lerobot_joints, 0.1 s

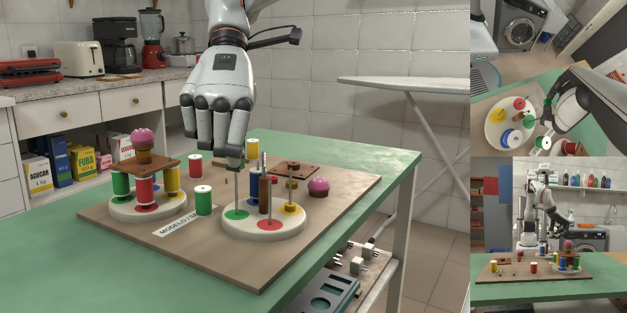R joints -5 17 92 0 107 -156, 519 157 129, 2 2 -100, -50 86 1, 4, tips 24 47 154, 26 83 157, 9 61 92, -14 58 82, -30 58 74. Torso joints 370. Camera 157 641 339, 57 -76 -30, -81 -59 -2
{"j1.pos": -5.0, "j2.pos": 16.9, "j3.pos": 92.3, "j4.pos": 0.0, "j5.pos": 106.9, "j6.pos": -156.2, "grip.pos": 3, "thumb_x.pos": 24.5, "thumb_y.pos": 47.3, "thumb_z.pos": 154.5, "index_x.pos": 25.6, "index_y.pos": 83.4, "index_z.pos": 156.5, "middle_x.pos": 9.3, "middle_y.pos": 61.1, "middle_z.pos": 92.1, "ring_x.pos": -13.8, "ring_y.pos": 58.4, "ring_z.pos": 82.5, "little_x.pos": -30.2, "little_y.pos": 57.9, "little_z.pos": 74.5, "t1.pos": 370.3}

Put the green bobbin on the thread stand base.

{"j1.pos": -3.8, "j2.pos": 22.5, "j3.pos": 85.4, "j4.pos": -7.0, "j5.pos": 114.6, "j6.pos": -164.7, "grip.pos": 0, "thumb_x.pos": 24.8, "thumb_y.pos": 51.3, "thumb_z.pos": 153.0, "index_x.pos": 25.9, "index_y.pos": 80.0, "index_z.pos": 155.0, "middle_x.pos": 9.3, "middle_y.pos": 62.8, "middle_z.pos": 89.9, "ring_x.pos": -14.4, "ring_y.pos": 59.8, "ring_z.pos": 80.3, "little_x.pos": -30.2, "little_y.pos": 58.8, "little_z.pos": 72.4, "t1.pos": 370.3}
